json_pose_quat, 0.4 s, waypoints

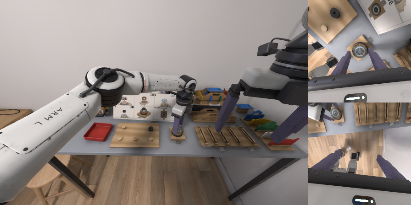R 405 -173 271, 0 0 -100, 0 -100 0, 128. L 566 0 64, 0 0 -100, 95 -30 0, 64. Base. Camera 155 23 500, 79 22 -57, 27 -96 0
{"right": {"position": [0.405, -0.173, 0.271], "rotation": [0.000, -1.000, 0.000, 0.000], "gripper": 0.128}, "left": {"position": [0.566, 0.000, 0.064], "rotation": [0.000, -0.807, -0.591, -0.001], "gripper": 0.064}, "base": [0.000, 0.000, 0.000]}

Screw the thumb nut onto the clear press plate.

{"right": {"position": [0.405, -0.174, 0.271]}, "left": {"position": [0.559, 0.062, 0.083], "rotation": [0.000, -0.737, -0.676, -0.002]}}
